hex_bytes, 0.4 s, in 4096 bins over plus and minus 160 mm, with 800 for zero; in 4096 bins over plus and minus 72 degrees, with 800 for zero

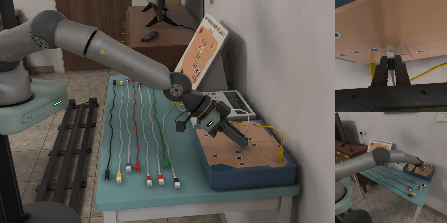R 182 494 949, 76 64 -14, 18 0 98, 11. Base. Camera 567, -1 39 92, 100 3 0

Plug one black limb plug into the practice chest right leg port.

8048017EA800800800C33800800800
